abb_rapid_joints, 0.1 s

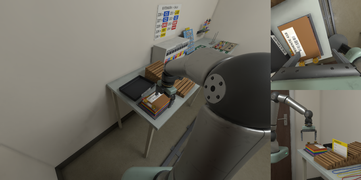R joints 7 7 4 114 0 60 58, 450 -23 118, 0 1 -100, -88 -48 0, 110. Torso joints 370. Base. Head 0 42. Camera 16 150 588, 74 0 -67, 0 -100 0
MoveAbsJ [6.7,6.9,3.5,113.9,-0.1,59.5,57.9], vmax, fine, tool0;
g_MoveTo 110.0;
Set_torso [370.0];
Set_base [0.0,0.0,0.0];
Set_head [-0.1,41.9];

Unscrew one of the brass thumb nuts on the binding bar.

MoveAbsJ [8.5,6.5,6.9,114.7,-0.4,59.0,75.1], vmax, fine, tool0;
Set_base [0.2,-0.1,0.0];
